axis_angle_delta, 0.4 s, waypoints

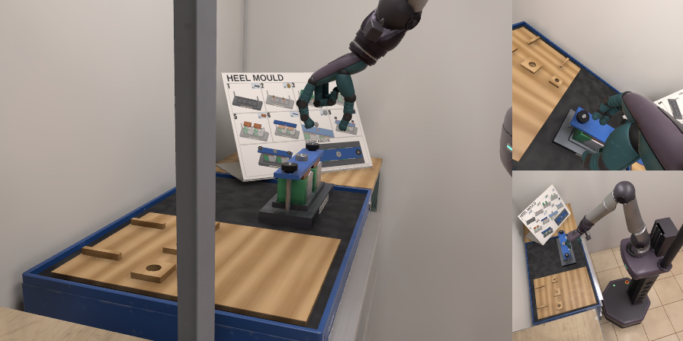R 441 -172 214, 1 0 -100, 100 -2 1, 49, tips 14 15 124, 24 79 125, 6 79 125, -10 40 66, -22 39 59. Base. Camera 253 762 357, 32 -91 -25, -94 -34 3

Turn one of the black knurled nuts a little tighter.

position: -0.3 0.0 0.1; rotation: 0.07 0.77 0.64 0.7; gripper: 4.9; thumb: 0.0 0.0 0.0; index: 0.0 0.1 0.1; middle: 0.0 0.0 0.0; ring: 0.0 0.0 0.0; little: 0.0 0.0 -0.1
